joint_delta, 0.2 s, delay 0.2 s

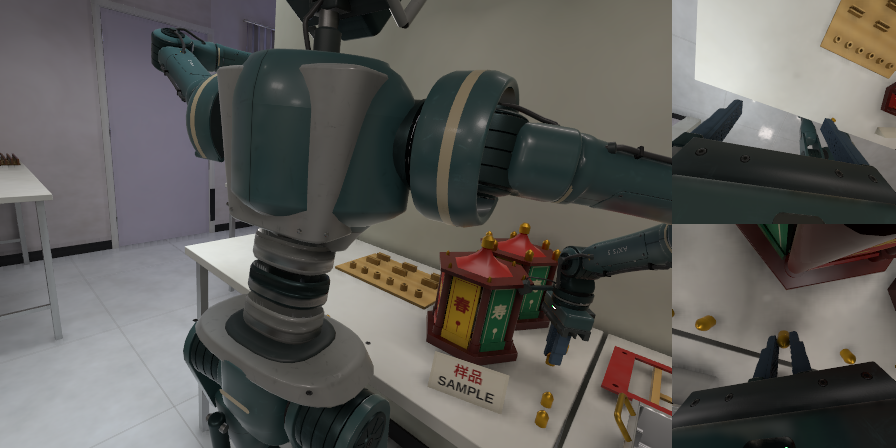R joints 79 65 -112 98 -100 58 102, 407 -365 43, 0 1 -100, 91 42 0, 17. L joints -11 117 20 108 -62 88 -155, 379 388 380, 1 -1 -100, 0 -100 1, 110. Torso joints 491. Base. Camera -395 -333 463, 80 54 -27, 58 -81 9

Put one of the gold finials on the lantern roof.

R602507563530567646464483 L500500500500500500500500 B500500500
